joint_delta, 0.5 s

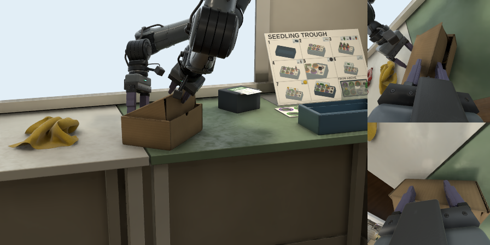R joints 22 4 -22 60 -70 -55 93, 440 -30 68, -9 35 -93, -11 -93 -34, 74. L joints 0 40 -68 115 7 -31 -28, 287 0 148, 47 -60 -64, -82 -2 -58, 38. Torso joints 753. Base. Camera -260 1592 521, 31 -91 -27, -95 -31 -2

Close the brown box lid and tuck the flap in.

R512500514499468494517500 L549482545475267444723505 B500500500
